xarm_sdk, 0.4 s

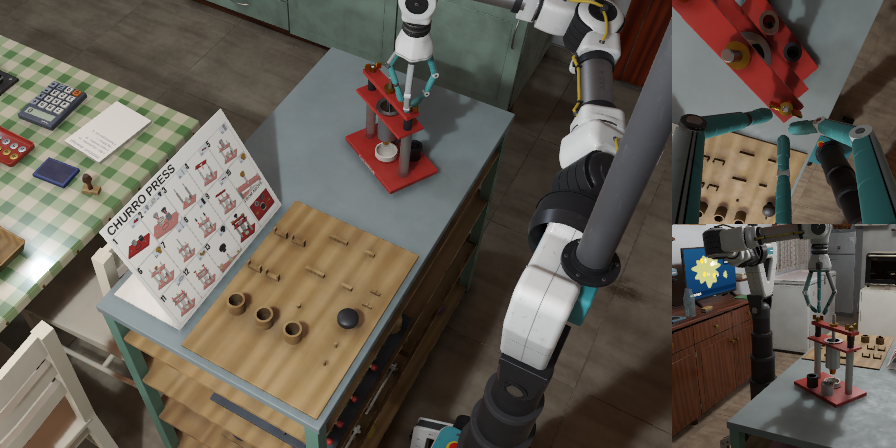R 482 -437 280, 0 0 -100, -98 20 0, 24, tips 0 -22 200, 2 12 196, -18 10 200. Base. Camera -22 766 1461, 31 -54 -78, -87 -50 0
arm.set_servo_cartesian([482.3, -437.1, 280.2, -179.9, 0.1, -101.4])
arm.set_gripper_position(114)
arm.move_thumb(0.0, -21.8, 199.8)
arm.move_index(1.6, 11.9, 195.9)
arm.move_middle(-18.3, 9.8, 199.9)
base.move(0.0, 0.0, 0.0)

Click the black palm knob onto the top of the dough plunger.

arm.set_servo_cartesian([480.8, -440.0, 279.5, -180.0, 0.1, -101.5])
arm.set_gripper_position(135)
arm.move_thumb(0.0, -20.3, 199.7)
arm.move_index(16.8, 10.2, 199.3)
arm.move_middle(-18.1, 9.9, 199.8)
base.move(0.0, -0.2, 0.0)
